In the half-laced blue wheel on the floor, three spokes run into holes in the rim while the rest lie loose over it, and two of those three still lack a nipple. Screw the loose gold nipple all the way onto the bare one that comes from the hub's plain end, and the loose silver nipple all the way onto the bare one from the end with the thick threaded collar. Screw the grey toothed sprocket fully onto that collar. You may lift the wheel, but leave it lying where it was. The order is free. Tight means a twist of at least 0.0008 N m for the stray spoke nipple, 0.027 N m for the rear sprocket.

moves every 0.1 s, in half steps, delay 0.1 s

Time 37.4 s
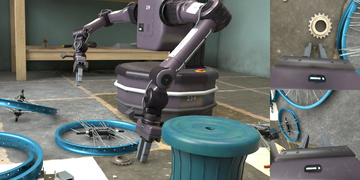C510 R431576686506584446469553579043e459489786 L510613529480598492461500592023e570488552

hold
L498498499500500500493
hold
L498498499500500500496
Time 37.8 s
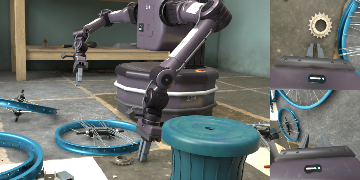C510 R431576686506584446469553579043e459489786 L510613529481598492461500592010e570488552

hold
hold
L500466500499500502497
L500434500
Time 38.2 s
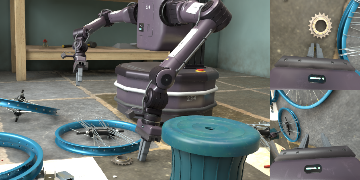C510 R431576686506584446469553579043e459489786 L510613529481598492461500592007e570488552

L502422501
L500426503
L492432506498502499500
L484440515498504499500
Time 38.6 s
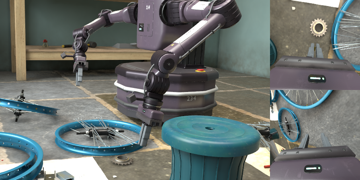C510 R431576686506584446469553579043e459489786 L510598529480598491461500592006e580485555

L466458534494512500500
L447476552492518501500
L434488565490522499500
L426494571489524501500
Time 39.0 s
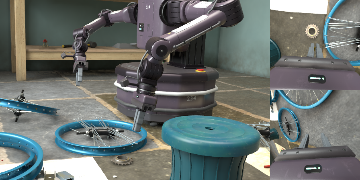C510 R431576686506584446469553579043e459489786 L503589536479597489469504595006e581484556

L423498574487526502500
L423498574486526501500
L425498575487526500500e415506480
L425496575489526501500e405502487
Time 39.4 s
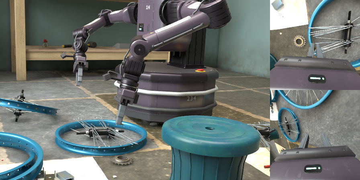C510 R431576686506584446469553579043e459489786 L486588552476596484488514598006e568486551

L423496574487526502500
L423498574487526502500
L425496572487524500500
L425496575486524498500
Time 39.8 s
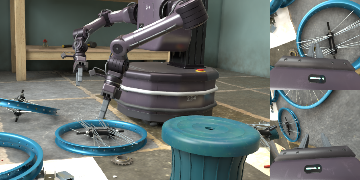C510 R431576686506584446469553579043e459489786 L469588569472594480508523597006e546487549

L425496575486526498500
L425498572486526498500
L423496574486524498500e391506544
L425496575486524498500e394502556
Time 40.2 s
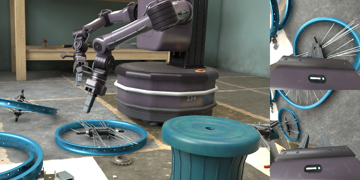C510 R431576686506584446469553579043e459489786 L452587585469592475527533590006e522490555

L423498574484524500500
L425504572484524500500
L431520568486524498500
L439536561486524498500
